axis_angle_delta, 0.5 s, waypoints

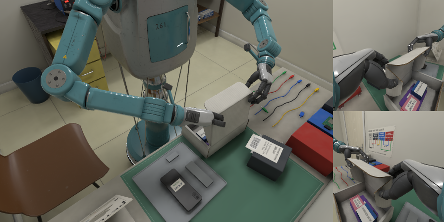R 488 -99 188, -5 69 -73, 87 38 30, 45, tips 14 17 125, 21 77 125, 4 77 125. L 488 95 187, -5 -69 -72, -87 38 -30, 44, tips 15 -17 124, 21 -77 125, 4 -76 125. Base. Camera 783 -514 749, -55 41 -73, 61 80 0

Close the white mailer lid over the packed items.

right position: -3.1 0.0 -3.2; rotation: 0.36 -0.92 0.15 3.7; gripper: 4.4; thumb: 0.1 0.0 0.0; index: 0.0 0.0 0.0; middle: 0.0 0.0 0.0
left position: -3.1 -0.1 -3.1; rotation: -0.23 -0.96 -0.16 3.6; gripper: 4.4; thumb: 0.2 0.0 0.0
